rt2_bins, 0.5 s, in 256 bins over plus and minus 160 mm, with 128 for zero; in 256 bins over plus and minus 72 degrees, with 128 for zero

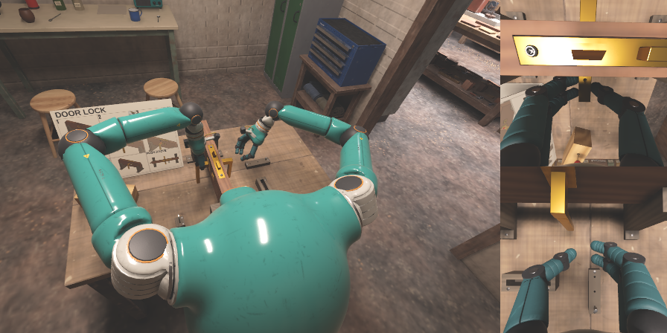R 469 -130 130, 1 47 -88, 100 4 3, 21, tips 0 -19 146, 12 18 147, -12 19 147. L 442 47 155, 0 -9 -100, -100 4 0, 15, tips 0 18 145, 12 -14 147, -12 -14 147. Base. Camera -170 162 856, 58 -31 -75, -35 -93 11

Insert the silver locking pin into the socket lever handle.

0 147 37 86 90 129 123 232 128 129 127 128 127 128 128 126 128 128 129 146 128 129 129 194 128 134 128 128 121 128 128 120 128 128 128 128
